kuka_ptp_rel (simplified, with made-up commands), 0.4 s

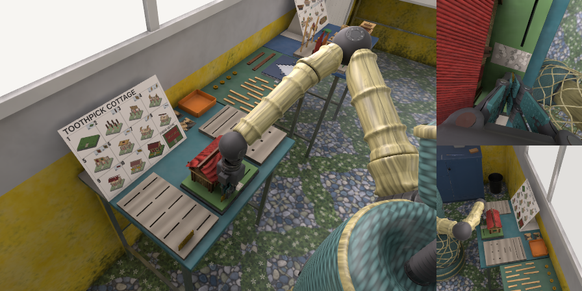R joints 122 39 55 131 -79 -65 -14, 540 -100 50, 0 0 -100, -99 -10 0, 3. Torso joints 511. Camera 193 370 890, 45 -52 -72, -74 -68 3

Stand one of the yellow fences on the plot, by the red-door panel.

PTP_REL {A1 -0.02, A2 -0.05, A3 -0.16, A4 -0.01, A5 -0.12, A6 0.19, A7 0.51}
GRIP(13.3)
